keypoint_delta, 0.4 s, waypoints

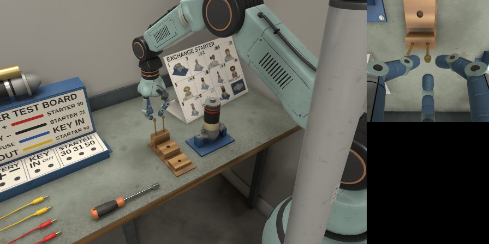R -112 584 855, 0 100 0, -100 0 -7, 26, tips 0 -21 146, 18 11 146, -18 10 146. Base. Camera 744, 0 59 81, 100 1 0

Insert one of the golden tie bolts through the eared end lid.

R502520500502500500493499500t500500500i500500500m501500500 B500500500
